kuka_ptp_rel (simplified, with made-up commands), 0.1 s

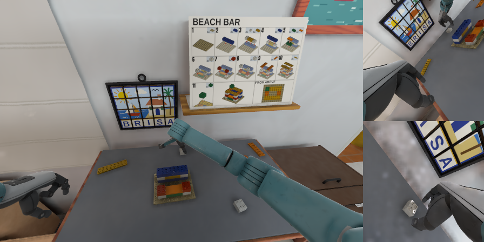R joints 61 15 -51 77 10 -89 45, 634 -173 62, -2 -25 -97, 99 -16 2, 33, tips 15 13 124, 15 80 125, 6 44 74. L joints 95 78 -92 132 64 -55 40, 440 264 152, 0 -2 -100, -92 38 0, 26, tips 15 -18 124, 15 -75 125, 7 -44 74. Torso joints 274. Base. Head -16 34. Camera 166 -24 548, 80 -23 -56, -28 -96 0

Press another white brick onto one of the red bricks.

R: PTP_REL {A1 0.27, A2 -0.60, A3 0.06, A4 -1.38, A5 0.25, A6 0.44, A7 -0.25}
L: PTP_REL {A1 -0.15, A2 1.32, A3 0.18, A4 -0.86, A5 1.74, A6 0.92, A7 -3.12}
L: GRIP(26.2)
